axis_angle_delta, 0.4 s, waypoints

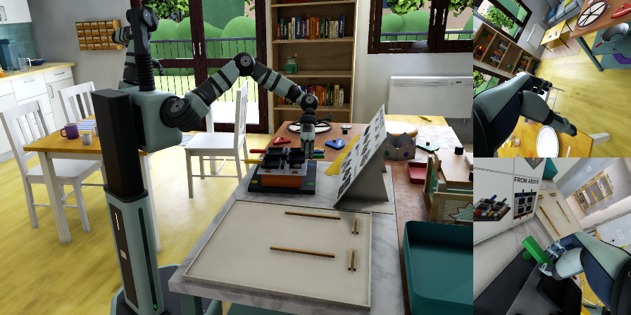R 390 -538 976, -2 3 -100, -82 -57 0, 13, tips 14 24 104, 20 49 106, 5 49 106, -9 36 47. L 346 423 1201, 0 0 -100, -100 0 0, 81, tips 13 10 103, 18 -89 104, 3 -89 105, -11 -90 102. Base. Camera -741 -1392 1518, 62 70 -36, 73 -68 -5

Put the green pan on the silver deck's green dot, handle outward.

right position: 0.0 0.1 -0.7; rotation: 0.38 0.65 -0.66 0.8; gripper: 0.0; thumb: 0.3 2.1 -0.7; index: -0.2 -1.1 -0.4; middle: 0.0 -0.9 -0.4; ring: 0.0 0.0 0.0
left position: 0.0 0.0 0.0
base: 0.0 0.0 0.0
